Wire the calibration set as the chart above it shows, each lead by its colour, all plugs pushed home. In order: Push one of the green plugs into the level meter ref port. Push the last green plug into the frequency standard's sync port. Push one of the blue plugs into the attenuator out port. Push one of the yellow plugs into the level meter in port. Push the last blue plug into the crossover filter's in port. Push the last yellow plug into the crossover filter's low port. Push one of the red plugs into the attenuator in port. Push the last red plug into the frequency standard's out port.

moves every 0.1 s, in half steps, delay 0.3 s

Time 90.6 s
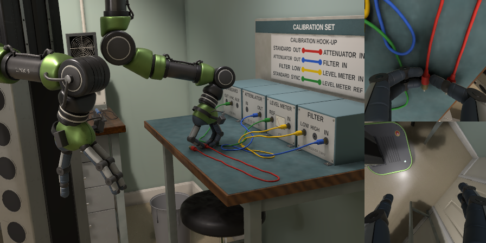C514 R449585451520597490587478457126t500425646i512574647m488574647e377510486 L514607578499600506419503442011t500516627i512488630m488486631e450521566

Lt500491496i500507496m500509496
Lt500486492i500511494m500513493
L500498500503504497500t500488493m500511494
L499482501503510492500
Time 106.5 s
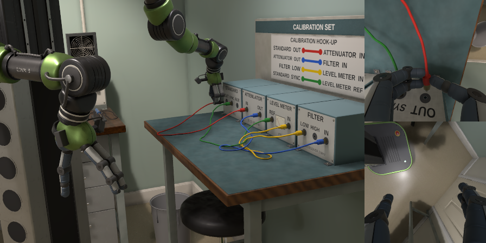C514 R449585451520597490587478457126t500425646i512574647m488574647e377510486 L532594688509599488476514596006t500515626i512492629m488492630e486507610

hold
L497496497
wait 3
L508498500501504499500
L516496501501506496500
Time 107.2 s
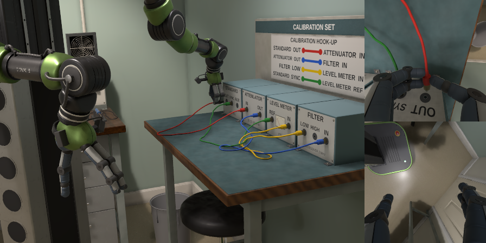C514 R449585451520597490587478457126t500425646i512574647m488574647e377510486 L531594688509599488476514596006t500515626i512492629m488492630e486507610

L523496503
L524496504
L527496507
L527498510
L530498510
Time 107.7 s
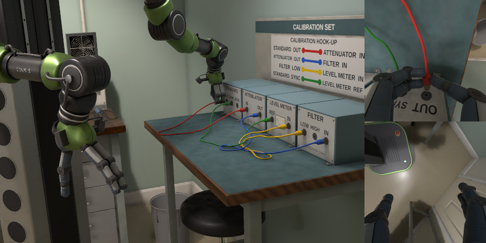C514 R449585451520597490587478457126t500425646i512574647m488574647e377510486 L534594688510599488478514597006t500515626i512492629m488492630e487507610

L534496511
L531496511
L525496508
L507498501
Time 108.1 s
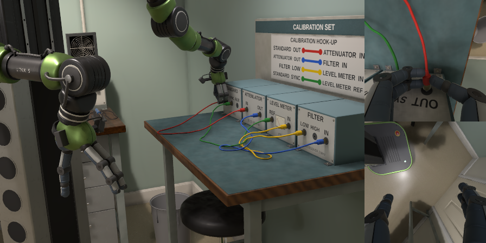C514 R449585451520597490587477457126t500425646i512574647m488574647e377510486 L537594689510599488478514597006t500515626i512492629m488491630e490504614

L497496497
L494496497
hold
hold
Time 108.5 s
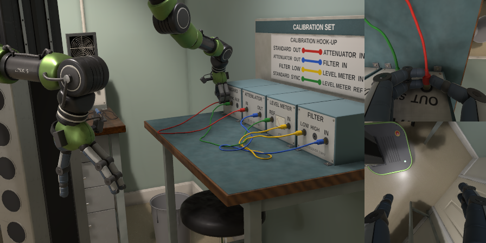C514 R448585451520597490587477457126t500425646i512574647m488574647e377510486 L538594689510599488478514597006t500515626i512492629m488491630e490503614

hold
hold
Lt500487493
Lt500491496i500505497m500507496
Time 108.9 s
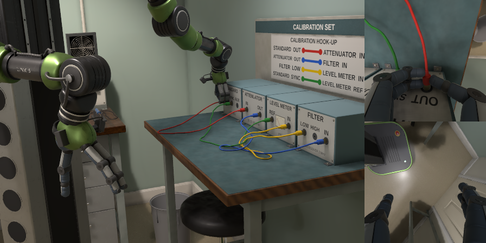C514 R449585451520597490587478457126t500425646i512574647m488574647e377510486 L538594689510599488478514597006t500515626i512492629m488491630e490504613

Lt500499500i500496500m500497499
Lt500505502i500489501m500490500
Lt500506502i500488501m500489500
Lt500506503m500491501
Lt500503502i500496501m500496501
Li500499500
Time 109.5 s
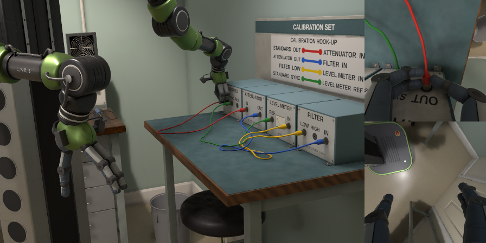C514 R449585451520597490587478457126t500425646i512574647m488574647e377510486 L538593689510599488478514597017t500519628i512484630m488484630e490504613

L497496497t500504500i500496500m500496500
L487476496t500512500i500487500m500487500
L473454490t500512501i500487501m500487501
L445438479
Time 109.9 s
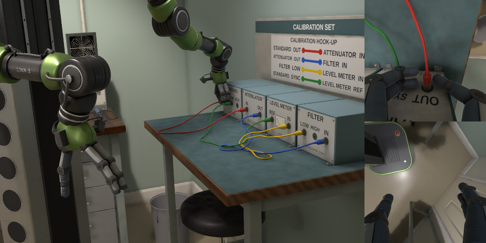C514 R449585451520597490587478457126t500425646i512574647m488574647e377510486 L538593689510599488478514597025t500522630i512480631m488480631e490504613

L421430469i500496501m500496501
L399430459
L389430455
L384432455
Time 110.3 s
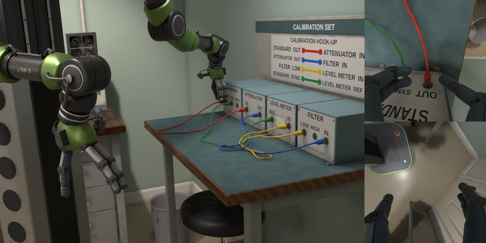C514 R449585451520597490587478457126t500425646i512574647m488574647e377510486 L532586687510599488478514597049t500534631i512467632m488467632e483510606

L384432455
L387434458
L394438459
L411448465
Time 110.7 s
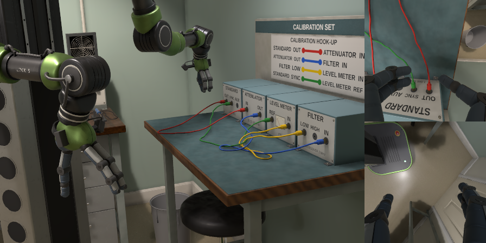C514 R449585451520597490587478457126t500425646i512574647m488574647e377510486 L513574681511599488478514597050t500534631i512467632m488467632e472517595

L432460472
L456474482
hold
hold
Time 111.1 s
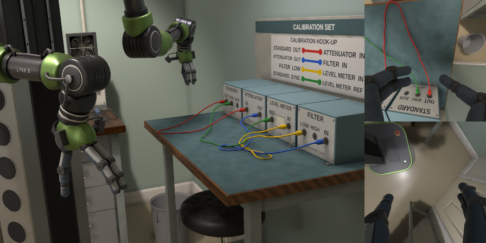C514 R449585451520597490587478457126t500425646i512574647m488574647e377510486 L500567676510599488478514597050t500534631i512467632m488467632e466519587

hold
hold
hold
hold
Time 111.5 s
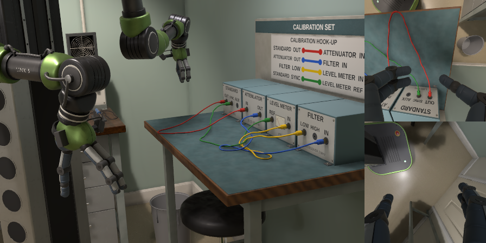C514 R449585451520597490587478457126t500425646i512574647m488574647e377510486 L497566675510599488478514597050t500534631i512467632m488467632e465520585

hold
hold
hold
hold
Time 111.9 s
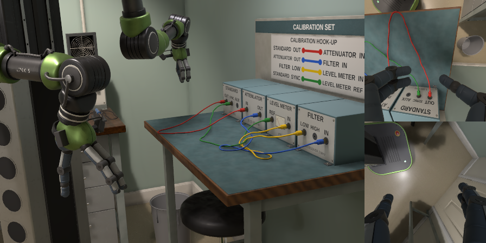C514 R449585451520597490587478457126t500425646i512574647m488574647e377510486 L497566675510599488478514597050t500534631i512467632m488467632e465520585

hold
hold
hold
hold
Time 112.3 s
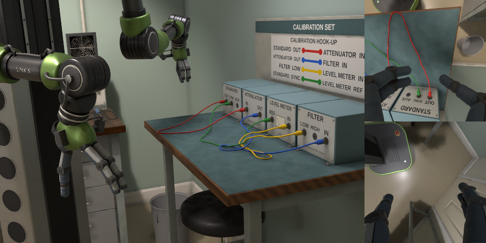C514 R449585451520597490587478457126t500425646i512574647m488574647e377510486 L497566676510599488478514597050t500534631i512467632m488467632e465520585

done
